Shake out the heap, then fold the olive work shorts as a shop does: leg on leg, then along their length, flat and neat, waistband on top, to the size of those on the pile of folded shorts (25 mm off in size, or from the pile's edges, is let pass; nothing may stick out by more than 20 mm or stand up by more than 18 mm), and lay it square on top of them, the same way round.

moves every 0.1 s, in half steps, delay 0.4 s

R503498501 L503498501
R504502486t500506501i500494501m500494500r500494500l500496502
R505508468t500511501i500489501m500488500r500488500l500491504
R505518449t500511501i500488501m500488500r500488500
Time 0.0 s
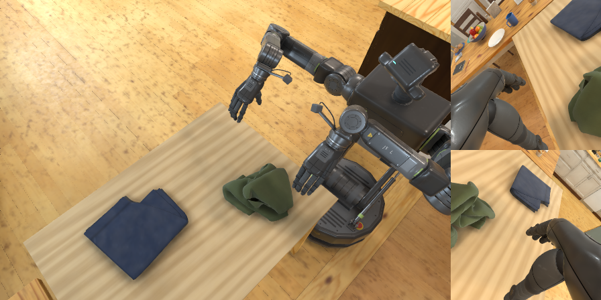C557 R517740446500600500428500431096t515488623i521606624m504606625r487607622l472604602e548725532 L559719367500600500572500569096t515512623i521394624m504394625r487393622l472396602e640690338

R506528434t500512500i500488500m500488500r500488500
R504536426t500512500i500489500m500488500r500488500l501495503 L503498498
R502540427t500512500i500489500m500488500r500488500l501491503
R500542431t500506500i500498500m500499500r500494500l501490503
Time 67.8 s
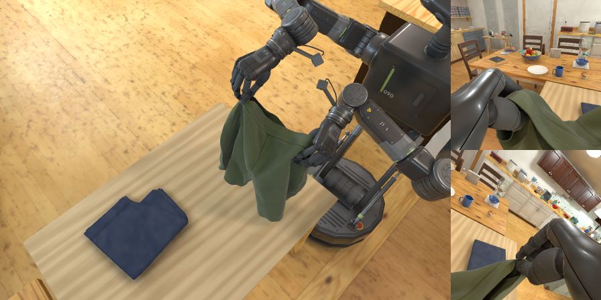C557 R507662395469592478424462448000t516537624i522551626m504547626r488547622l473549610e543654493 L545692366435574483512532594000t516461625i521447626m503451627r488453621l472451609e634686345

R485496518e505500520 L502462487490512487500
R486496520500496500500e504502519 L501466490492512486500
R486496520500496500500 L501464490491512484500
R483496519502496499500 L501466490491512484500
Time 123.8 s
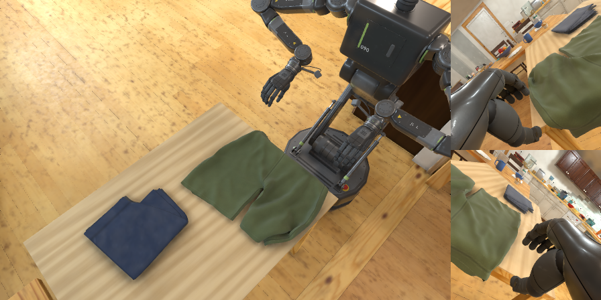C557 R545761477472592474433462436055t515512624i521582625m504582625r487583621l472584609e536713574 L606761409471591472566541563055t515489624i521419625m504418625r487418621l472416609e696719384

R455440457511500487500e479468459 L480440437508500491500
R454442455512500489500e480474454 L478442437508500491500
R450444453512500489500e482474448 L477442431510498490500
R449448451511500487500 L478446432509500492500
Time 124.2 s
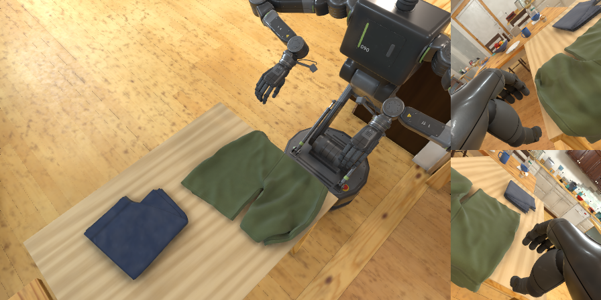C557 R538748470481597482430474433055t515512624i521582625m504582625r487583621l472584609e532706567 L604749398478595479569531565055t515489624i521419625m504418625r487418621l472416609e699708381

R458458459508500491500 L479456443508500493500
R472470472506500494500 L486470460504500495500
R486484487 L494484481
R495492496 L500492496500500500500
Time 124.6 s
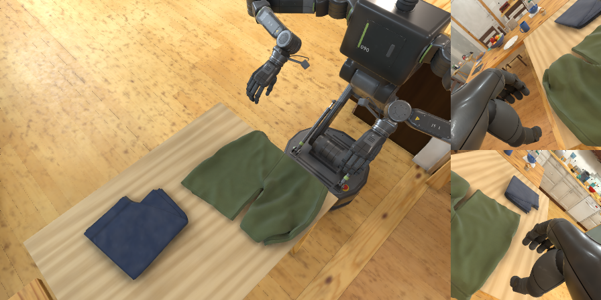C557 R528737461490599491428486432055t515512624i521582625m504582625r487583621l472584609e528701557 L600737385485598485571521567055t515489624i521419625m504418625r487418621l472416609e698700379

hold
L501498502
hold
hold
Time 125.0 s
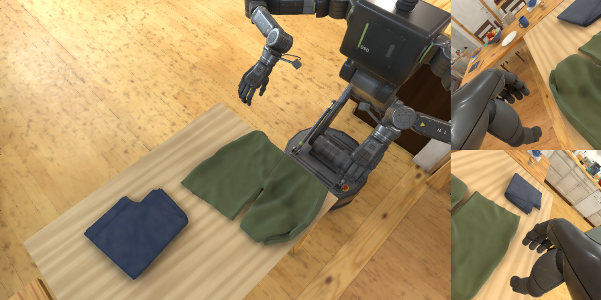C557 R523732456494600495428492431055t515512624i521582625m504582625r487583621l472584609e527699552 L597732378487598488571517568055t515489624i521419625m504418625r487418621l472416609e697698379

hold
R501498506 L502498503
hold
R502498503 L502498503
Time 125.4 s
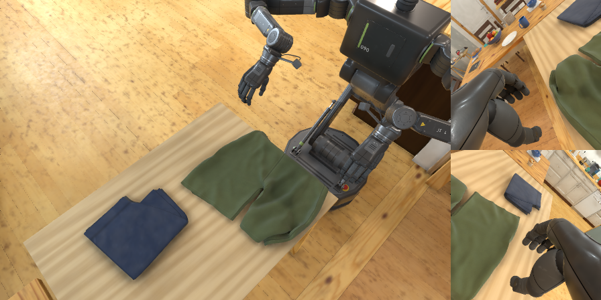C557 R523732455493600494428491431055t515512624i521582625m504582625r487583621l472584609e527699552 L597732378487598488571517568055t515489624i521419625m504418625r487418621l472416609e697698379

hold
hold
hold
B500504500
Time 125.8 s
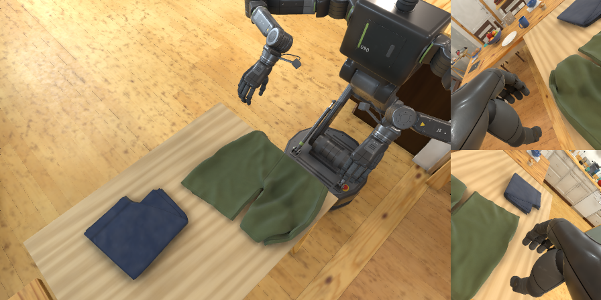C557 R523732456493600494428491431055t515512624i521582625m504582625r487583621l472584609e527699553 L597732378487598488571517568055t515489624i521419625m504418625r487418621l472416609e697698379

B500514500
B500528499
B501541499
B501551499
B501555500
B501552500
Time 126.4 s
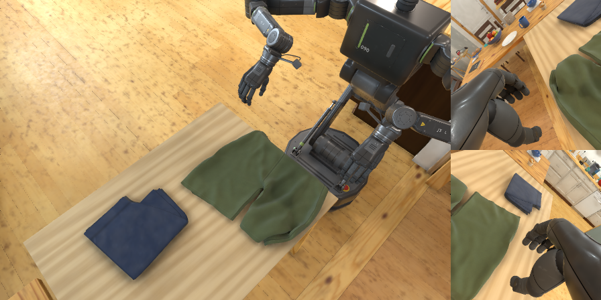C557 R524733455494600494428491431055t515512624i521582625m504582625r487583621l472584609e531699549 L598732377488598488572517568055t515489624i521419625m504418625r487418621l472416609e701698375

B501544499
B500532499
R494500510499500498500 B500517500
B500506499
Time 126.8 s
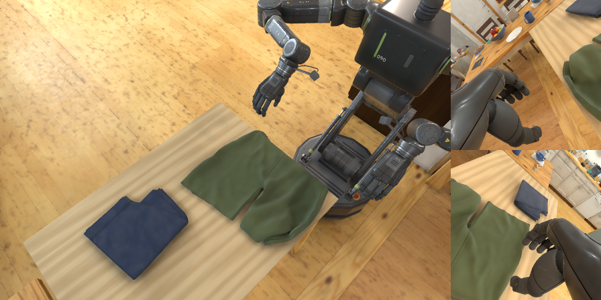C557 R540732437493600494428491431055t515512624i521582625m504582625r487583621l472584609e545699533 L614733359487598488571517568055t515489624i521419625m504418625r487418621l472416609e715698359

B501504495
B501508490
B501514486
B501520481
